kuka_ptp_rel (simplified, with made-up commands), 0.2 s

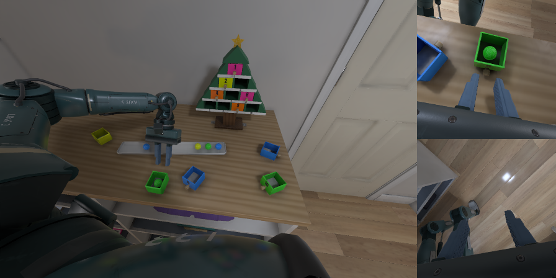R joints 19 125 -41 134 104 -56 36, 248 -420 118, -1 0 -100, -26 -97 1, 60. L joints 87 65 -104 98 -70 96 46, 344 334 55, -50 -14 -85, -27 96 0, 26. Torso joints 404. Base. Head 26 43. Camera 104 36 487, 66 32 -68, 44 -90 0

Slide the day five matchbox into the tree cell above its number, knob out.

R: PTP_REL {A1 0.02, A2 0.01, A3 -0.07, A4 -0.02, A5 0.00, A6 0.03, A7 -0.05}
L: PTP_REL {A1 -2.55, A2 0.57, A3 -0.78, A4 1.39, A5 -1.41, A6 -3.22, A7 0.47}
